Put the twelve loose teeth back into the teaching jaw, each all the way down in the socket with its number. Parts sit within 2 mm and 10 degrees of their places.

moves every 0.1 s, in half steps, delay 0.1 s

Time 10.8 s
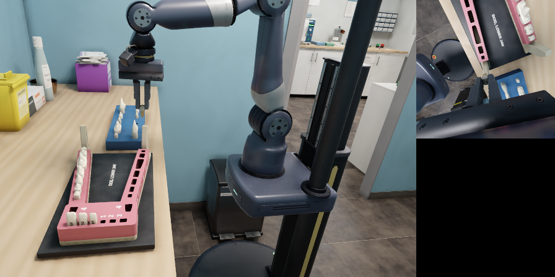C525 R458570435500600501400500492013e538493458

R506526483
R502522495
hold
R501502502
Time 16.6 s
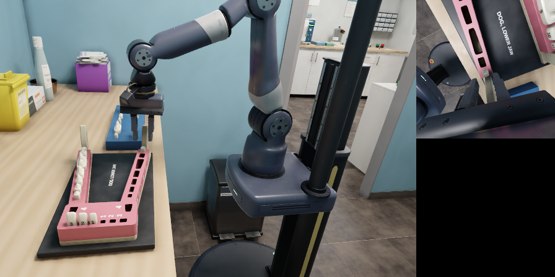C525 R459590430500600500400500494031e532494455

R480446554
R471462577500498500500
R465474590500496500500
R463482597
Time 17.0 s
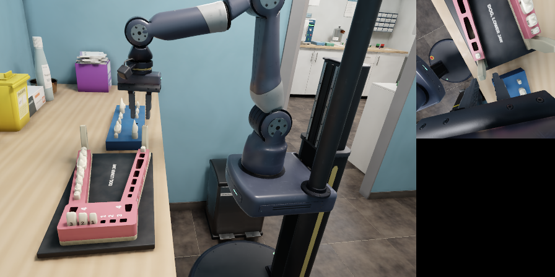C525 R456579439500600500400500494031e534493459

R462488599502496499500
R461494597
R461498597500496500500
R463498601
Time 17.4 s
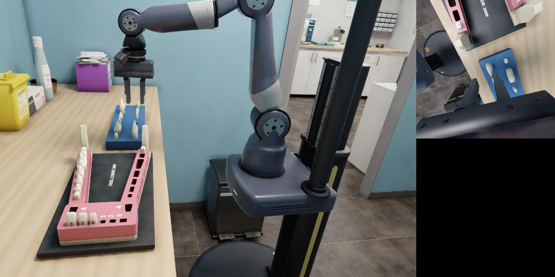C525 R446576462500600500400500491031e528495463

R463500601502496499500
R460502600
R460504600501498502500
R461506597501496502500
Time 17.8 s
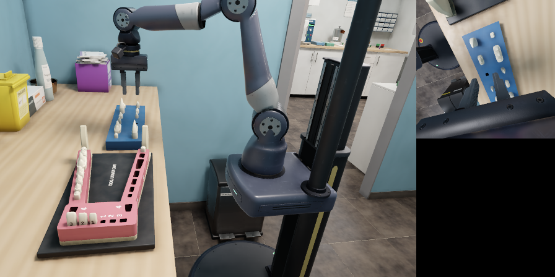C525 R438576485501600500401501488031e519499470

R463508597
R461512597502496499500
R462514599
R463516595501498502500
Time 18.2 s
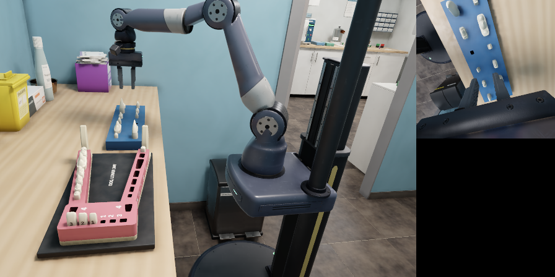C525 R430577504500600500401500486031e508506480

R464520594501496502500
R465524590
R472530574
R478536557
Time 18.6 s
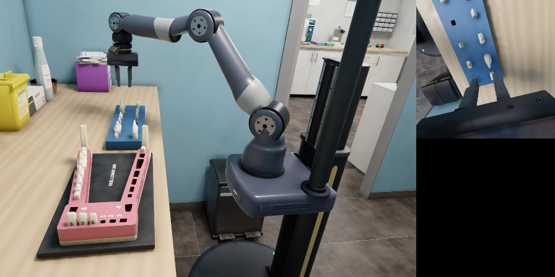C525 R420583527500600500401500483031e497518491

R488534532
R497526510
R501512502
R502502499
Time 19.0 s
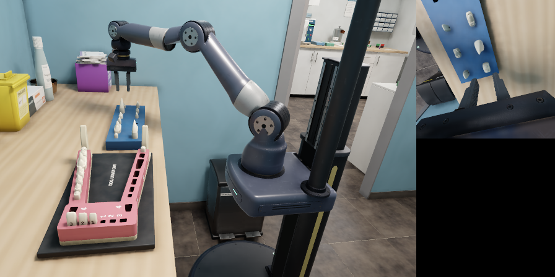C525 R417590536500600500401500483031e492525496

hold
hold
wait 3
R501496497
hold
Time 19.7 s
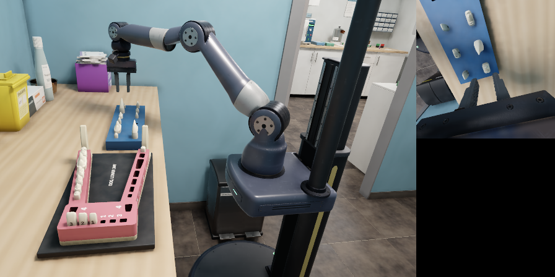C525 R417591536500600500401500483031e492525496

R502498499
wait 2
R501508497500498500500
R499522496
R499536496
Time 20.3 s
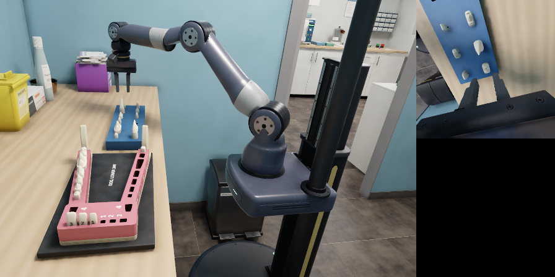C525 R417591535500600500402500483031e492525496

R499544498
R500544500
R500540500
R502532499
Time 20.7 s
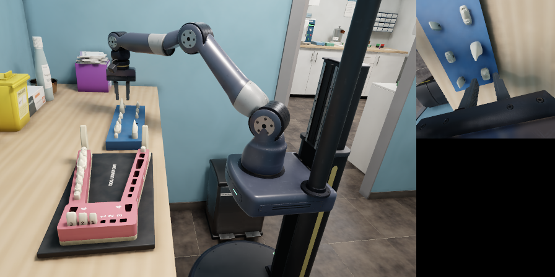C525 R416599535500600500402500482031e491527497

R502522499
R502512499
R502506499
hold
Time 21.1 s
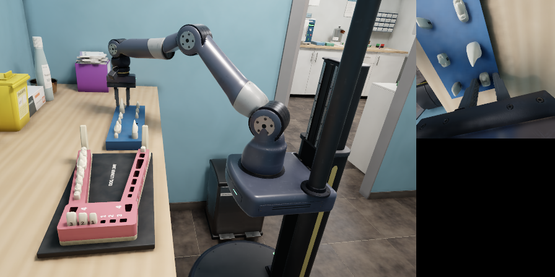C525 R416606535500600500402500482031e490528497

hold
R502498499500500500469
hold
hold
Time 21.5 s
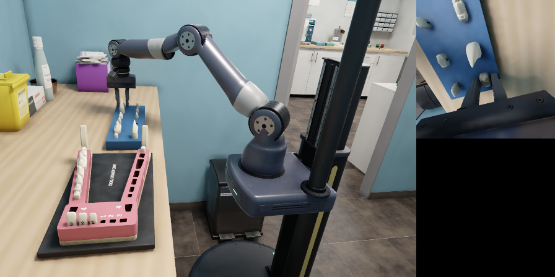C525 R416606535500600500402500482020e490528497

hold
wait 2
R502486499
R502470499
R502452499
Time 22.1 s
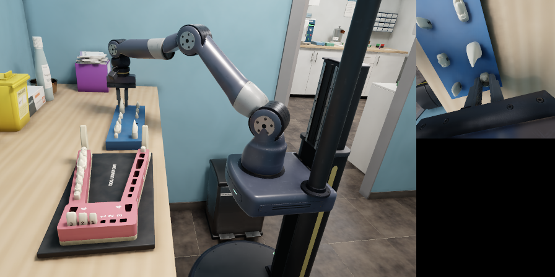C525 R416605535500600500402500482017e490528497

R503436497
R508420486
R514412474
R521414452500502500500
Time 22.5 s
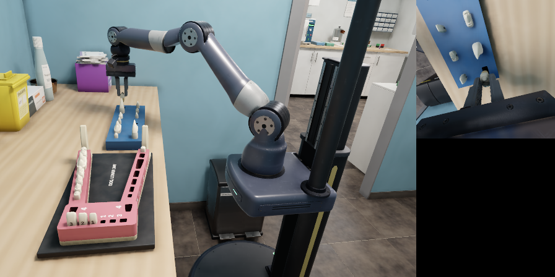C525 R417592534500600500402500482017e492524496

R528428432
R533442417499504498500
R538452411
R538462407500502500500
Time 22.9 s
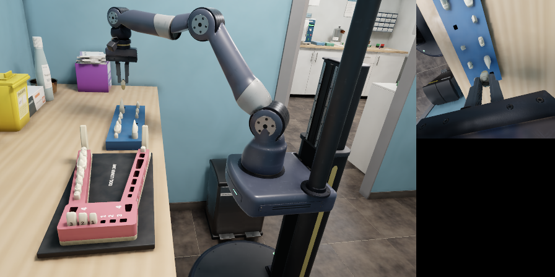C525 R422576520500600500401500484017e500513487

R540470406500502500500
R541474402498504501500
R539478403498504501500
R539484404
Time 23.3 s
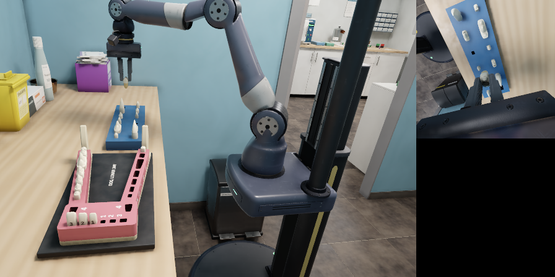C525 R430569499500600500401500486017e512503476

R539488403499502498500
R539492403499504498500
R541494402498504501500
R539498404
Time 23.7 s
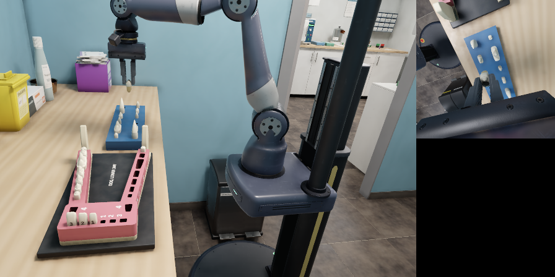C525 R439566478501600501401501488017e522497467

R539502403500502500500
R537506405500504500500
R539510404
R539518404497502499500
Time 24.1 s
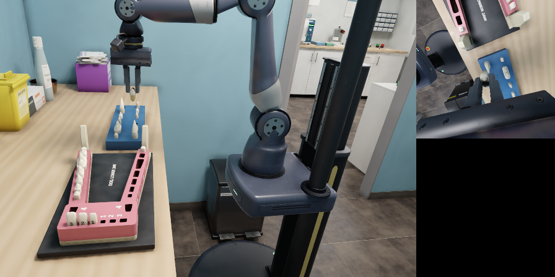C525 R447567456500600501400500491017e531494462

R536524406497504499500
R535534410
R533546417498502501500
R527562435
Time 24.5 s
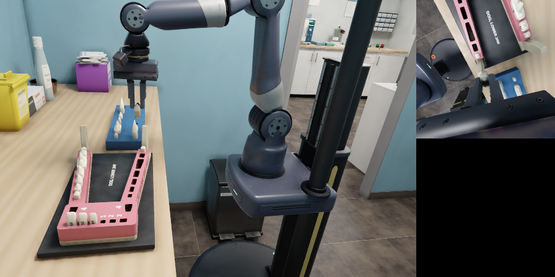C525 R455573435500600500400500493017e535493458

R519570453500502500500
R509566473
R505554492
R502540499
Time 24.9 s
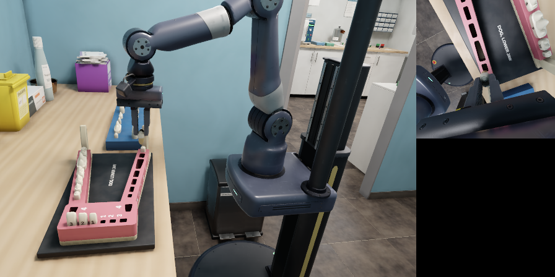C525 R460587424500600501400500494017e532494454

R500524500
R501512502
hold
hold
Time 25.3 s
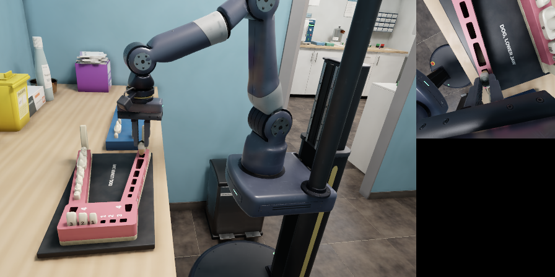C525 R460593423500600500400500494017e529495452

hold
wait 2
R500498504
hold
hold
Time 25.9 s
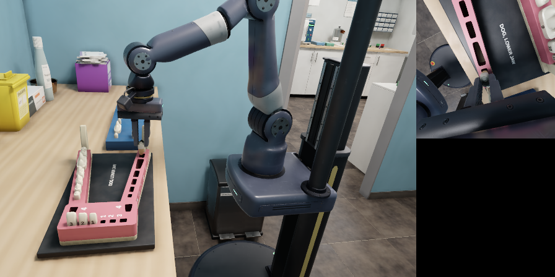C525 R460593424500600500400500494017e529495453

hold
R501502502
R503508501
R503510501
R500510500
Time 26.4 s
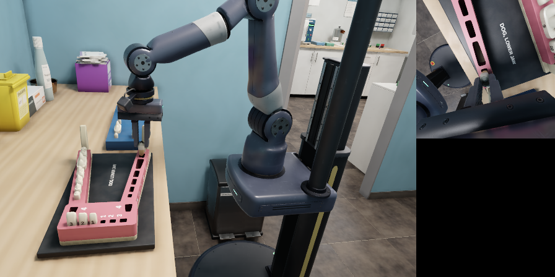C525 R460594424500600500400500494017e529495453

R501510502
R501510502
R501510502
R501510502
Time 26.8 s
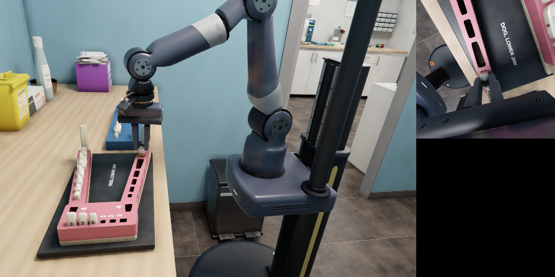C525 R460597424500600500400500494017e528496452

R501510502
R501510502
R501510502
R501510502
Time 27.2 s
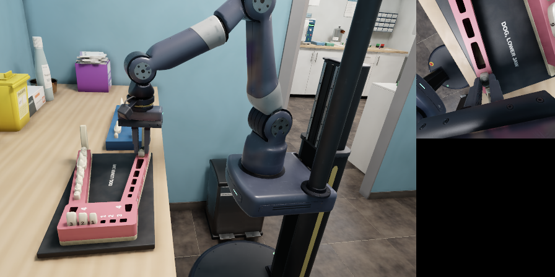C525 R460599424500600500400500494017e527496452

R501508502
hold
hold
R501500502
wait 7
R501500502500500500514
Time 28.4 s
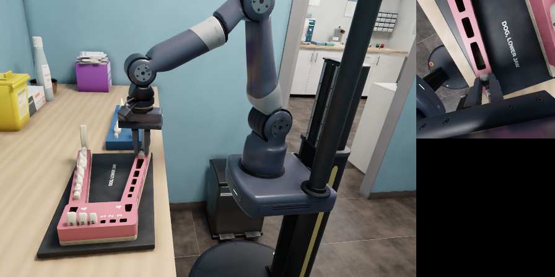C525 R460600424500600500400500494017e526496451

hold
hold
hold
hold
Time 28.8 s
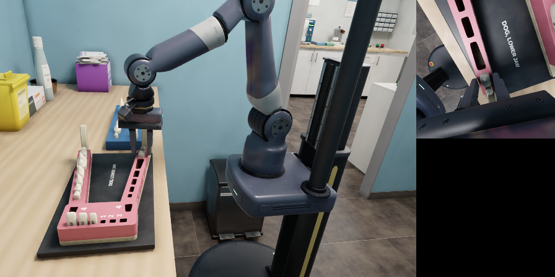C525 R460600424500600500400500494031e526496451

hold
R500486500
R501470502
R500448504
R496432512
R484424532500496500500
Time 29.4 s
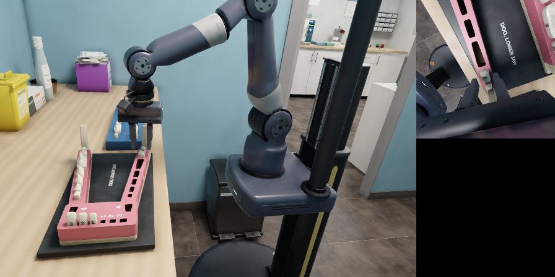C525 R460596424500600500400500494031e529495453

R469428554500494500500
R457446574500494500500
R451464586500494500500
R446482590500494500500
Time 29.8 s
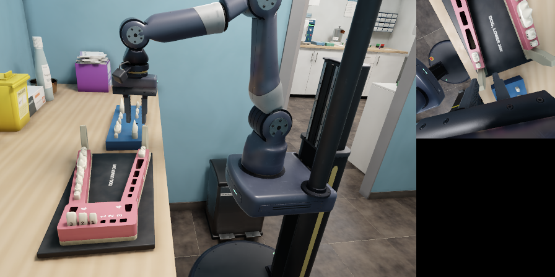C525 R453579435500600500400500491031e531494457

R443492594500496500500
R443502594500496500500
R445510593502494499500
R446520590502494499500
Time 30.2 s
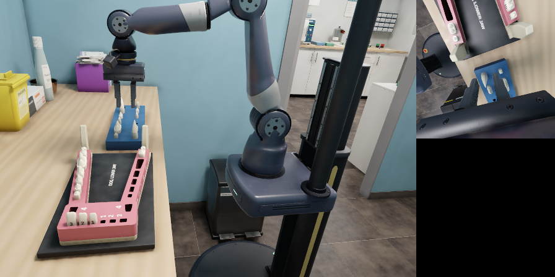C525 R441577455500600499401500487031e523497461

R448528585501494502500
R458538571501496502500
R469544550
R484540525
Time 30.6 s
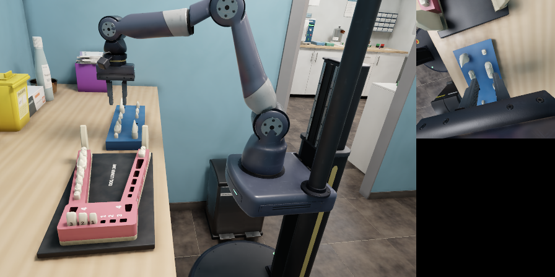C525 R430582471500600499401500483031e511502467

R495532510
R503514501
hold
R502498499500498500500
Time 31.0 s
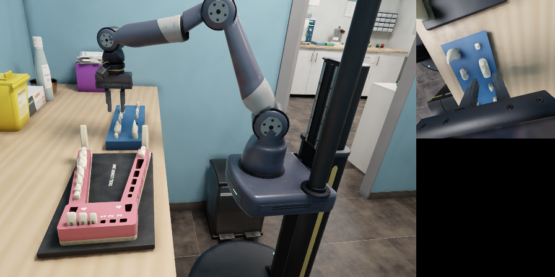C525 R427590476500600500402500483031e507504468

hold
R503500501500500500500
hold
R502508499
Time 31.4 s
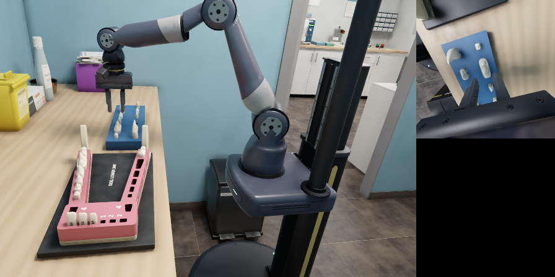C525 R427590476500600500402500482031e507504468

R502520499
R502536499
R503544501
R502546499
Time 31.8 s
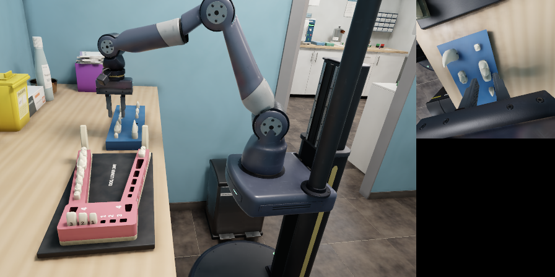C525 R428596476501600500402501482031e506505468

R502540499
R500532500
R501522502
R503514501
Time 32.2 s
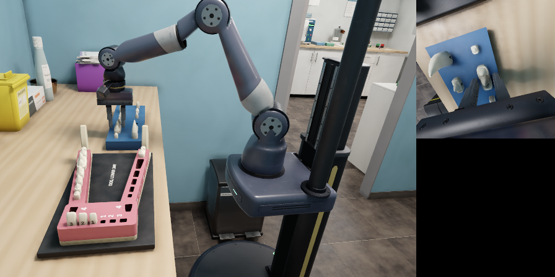C525 R427605476501600500402501482031e503507469

R503506501
hold
hold
R500500500500500500470
hold
